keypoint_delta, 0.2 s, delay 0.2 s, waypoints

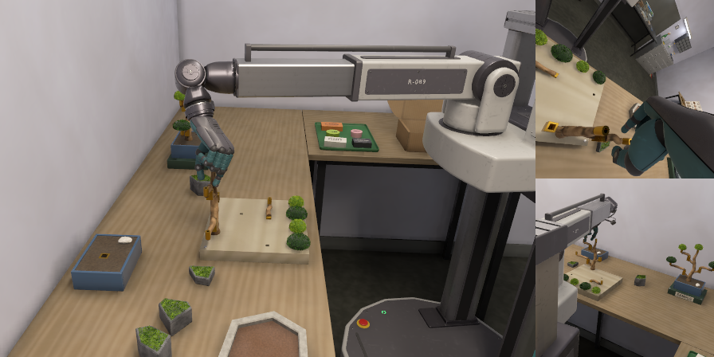R -119 450 961, -27 94 -21, 86 13 -50, 9, tips 15 27 122, 15 68 123, 7 34 84, -8 31 77, -18 31 68. Base. Camera 622, 1 42 91, 100 -3 0

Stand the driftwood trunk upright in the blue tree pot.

R504485543486497492499474434t500482500i500518499m500501502r500500500l500501502 B500500500
